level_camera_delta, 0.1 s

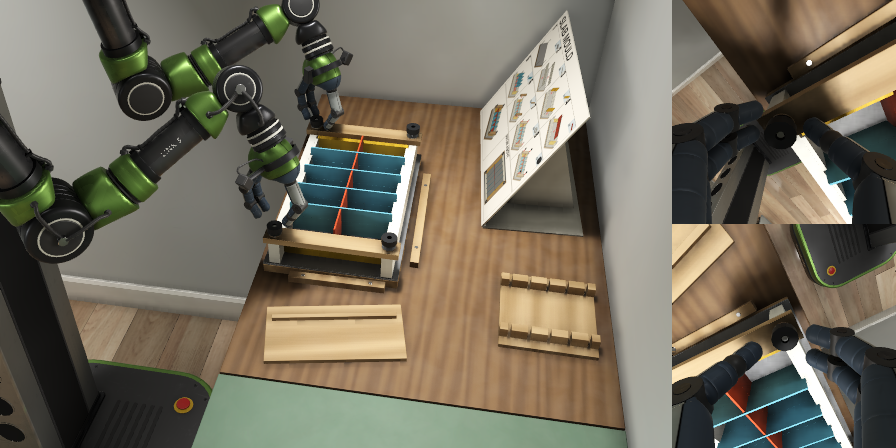R -110 845 1033, -6 100 4, -85 -7 52, 36, tips 0 -27 145, 12 27 147, -12 26 147. L -36 875 1386, -5 100 5, 67 7 -74, 35, tips 0 25 145, 12 -26 146, -12 -28 146. Base. Camera 1833, 0 64 76, 100 0 0

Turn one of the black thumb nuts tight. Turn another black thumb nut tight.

R499500499500500500501t500501500i500500500m500500500 L497498498500486500498t500500500i500501500m500502500 B500500500
